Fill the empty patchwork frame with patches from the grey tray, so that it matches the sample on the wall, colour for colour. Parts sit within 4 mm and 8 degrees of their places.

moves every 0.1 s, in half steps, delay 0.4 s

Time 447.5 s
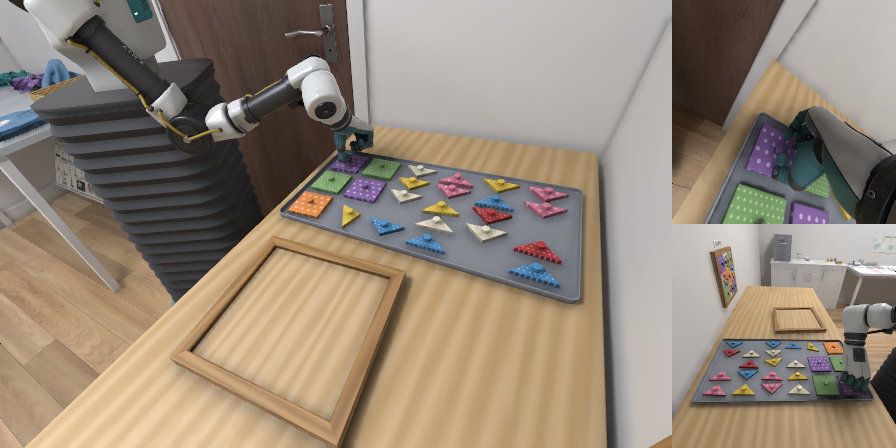C540 R499603435500600500557500582011t517529606i518565608m506544574r490540566l479539560e411567426

R494426486
R489424463
R486426441
R482442417
R477464401
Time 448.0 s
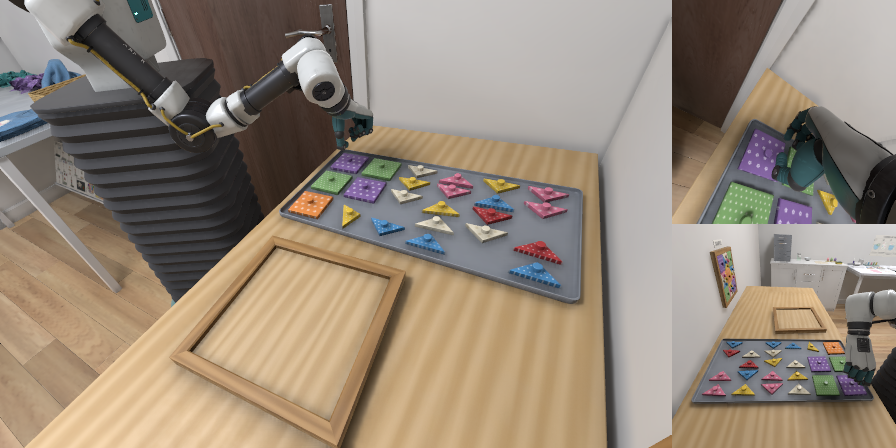C540 R499592434500600500557500582011t517529606i518565608m506544574r490540566l479539560e413566426

R476484394
R476494394
R476496394
R476496394
R476498394
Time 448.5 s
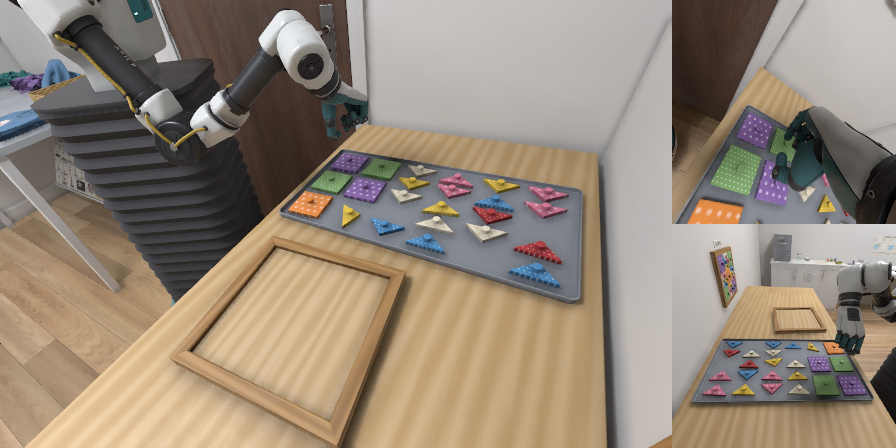C540 R495579415500600500557500582011t517529606i518565608m506544574r490540566l479539560e414565407

R476498394
R476496394
R475496393
R476496394
R476496394
